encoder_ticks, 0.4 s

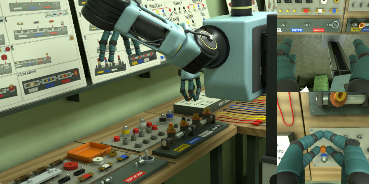R joints 90 69 -105 99 90 -80 -61, 446 -359 115, -9 0 -100, -1 100 0, 0, tips 19 -5 131, 19 8 131, -19 13 131, -19 -12 131. L joints 142 56 -110 118 -54 98 -30, 359 201 388, 0 0 -100, 0 -100 0, 112, tips 19 66 131, 19 -66 131, -19 -66 131, -19 66 131. Torso joints 736. Base. Camera -544 1279 597, 60 -77 -23, -79 -60 -5
3077,2833,859,3176,3075,1133,1359,0,19,-5,131,19,8,131,-19,13,131,-19,-12,131,3667,2684,793,3391,1433,3167,1704,112,19,66,131,19,-66,131,-19,-66,131,-19,66,131,736,0,0,2048

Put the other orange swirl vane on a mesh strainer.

3103,2864,849,3421,3053,1113,1567,0,19,-2,130,19,4,129,-19,8,130,-19,-6,129,3666,2683,793,3391,1432,3167,1703,112,19,66,131,19,-66,131,-19,-66,131,-19,66,131,736,0,0,2048
